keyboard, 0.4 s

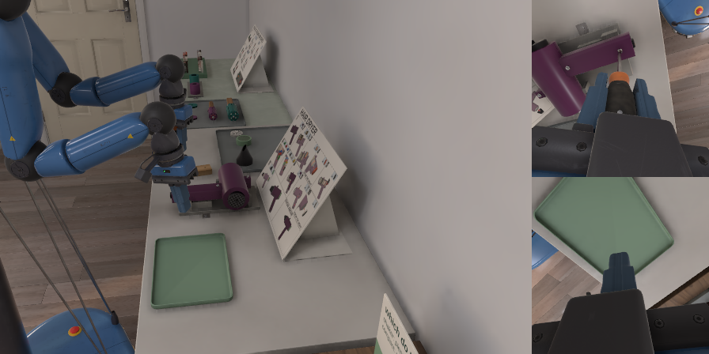R -190 615 955, 18 98 -1, 92 -17 -35, 0. L -251 590 1225, -1 100 -2, -95 -1 33, 30. Base. Camera 802, 0 49 87, 100 -1 0

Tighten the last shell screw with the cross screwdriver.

L> d1 s1 q50 x30
